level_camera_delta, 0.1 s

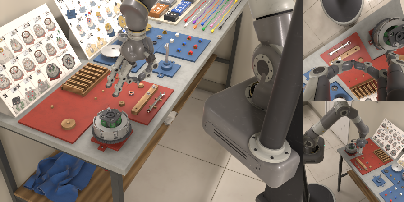R -44 717 1043, 0 100 0, -87 0 -49, 2, tips 0 -15 158, 30 100 175, 0 11 160, -30 100 175. Base. Camera 862, 0 61 79, 100 -1 0

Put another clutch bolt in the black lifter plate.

R485497471500451500498t500505497i500500500m500492496r500500500 B500500500
